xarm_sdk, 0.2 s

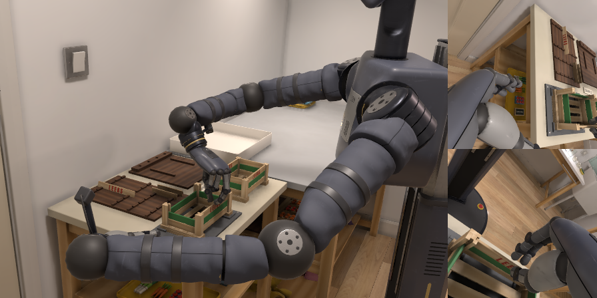R 434 10 90, 0 18 -98, -91 41 7, 7, tips 15 35 125, 24 57 126, 7 57 125, -9 43 56, -22 42 51. L 567 279 112, -50 -83 -26, -81 33 49, 96, tips 15 12 123, 21 -106 124, 4 -106 125, -13 -107 122, -28 -104 102. Camera 314 1068 609, 9 -94 -34, -99 -11 4
right.set_servo_cartesian([434.2, 9.9, 90.0, 175.9, 9.4, -115.2])
right.set_gripper_position(62)
right.move_thumb(14.8, 35.2, 124.6)
right.move_index(23.6, 56.9, 126.4)
right.move_middle(6.6, 57.3, 125.3)
right.move_ring(-9.3, 42.9, 55.8)
right.move_little(-21.9, 42.2, 50.9)
left.set_servo_cartesian([567.1, 279.4, 112.0, 117.9, -56.5, -54.7])
left.set_gripper_position(850)
left.move_thumb(15.1, 12.0, 123.1)
left.move_index(21.1, -105.7, 124.2)
left.move_middle(4.0, -106.2, 125.3)
left.move_ring(-12.5, -106.9, 121.5)
left.move_little(-28.1, -104.4, 102.2)

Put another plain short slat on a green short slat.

right.set_servo_cartesian([449.8, -4.6, 104.3, 174.9, 9.1, -123.9])
right.set_gripper_position(134)
right.move_thumb(14.8, 31.9, 124.7)
right.move_index(23.6, 61.6, 125.9)
right.move_middle(6.6, 62.0, 125.7)
right.move_ring(-9.8, 41.2, 60.4)
right.move_little(-20.9, 39.1, 54.5)
left.set_servo_cartesian([566.9, 279.4, 112.1, 117.9, -56.5, -54.8])
